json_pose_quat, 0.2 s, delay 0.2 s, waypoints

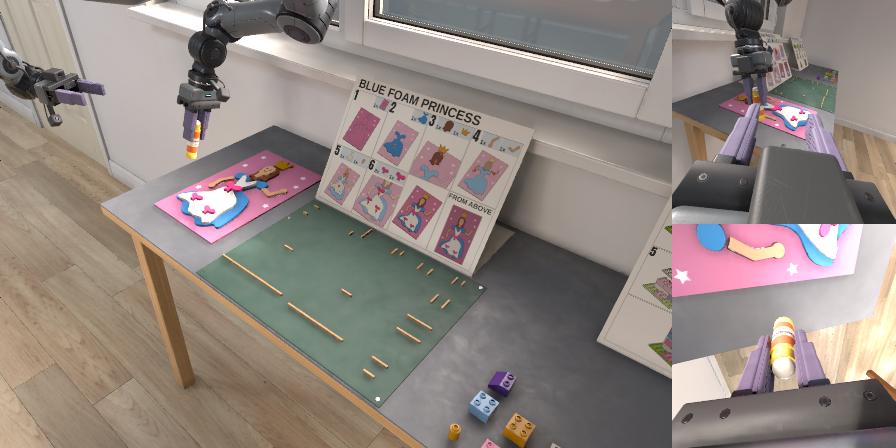R 290 125 818, -26 19 -95, -93 22 30, 26. L 230 361 910, 0 -100 0, -100 0 0, 55. Base. Camera -641 -607 1391, 75 28 -60, 36 -93 0
{"right": {"position": [0.290, 0.125, 0.818], "rotation": [0.047, 0.606, -0.779, -0.155], "gripper": 0.026}, "left": {"position": [0.230, 0.361, 0.910], "rotation": [0.501, 0.498, -0.501, 0.500], "gripper": 0.055}, "base": [0.000, 0.000, 0.000]}

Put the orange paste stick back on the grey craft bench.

{"right": {"position": [0.302, 0.138, 0.795], "rotation": [0.002, 0.575, -0.818, -0.009], "gripper": 0.015}, "left": {"rotation": [0.502, 0.497, -0.501, 0.500]}}
